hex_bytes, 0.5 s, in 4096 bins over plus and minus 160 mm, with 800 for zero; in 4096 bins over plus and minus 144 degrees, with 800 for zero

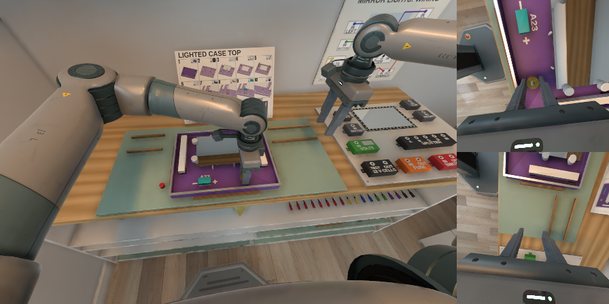R 317 403 441, 0 100 0, -10 0 99, 50. L 56 536 332, 1 100 0, -10 0 100, 33. Base. Camera 573, 0 77 63, 100 0 0

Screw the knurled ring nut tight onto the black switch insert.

8008008008008008009B17F68038038017FFB4CD1D800800800
